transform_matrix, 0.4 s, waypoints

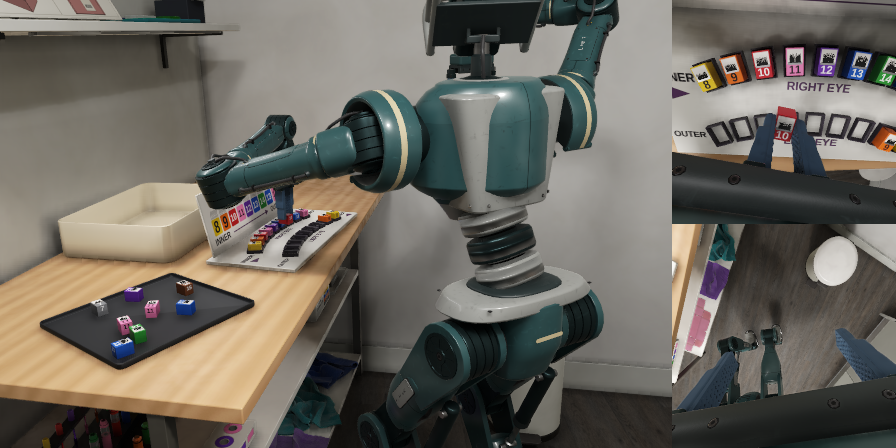R 416 -296 1136, 0 0 -100, 0 -100 0, 110. L 465 230 901, -1 0 -100, 54 -84 -1, 19. Base. Camera -886 775 1314, 85 -43 -29, -46 -89 -4
right matrix: 1.000 0.000 0.000 0.416 0.000 -1.000 -0.001 -0.296 0.000 0.001 -1.000 1.136; gripper: 0.110
left matrix: 0.840 0.542 -0.005 0.465 0.542 -0.840 0.005 0.230 -0.002 -0.007 -1.000 0.901; gripper: 0.019
base: 0.000 0.000 0.000

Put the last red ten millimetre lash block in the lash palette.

right matrix: 1.000 0.000 0.000 0.416 0.000 -1.000 0.000 -0.296 0.000 0.000 -1.000 1.136
left matrix: 0.838 0.545 0.002 0.513 0.545 -0.838 0.000 0.135 0.001 0.001 -1.000 0.892; gripper: 0.015
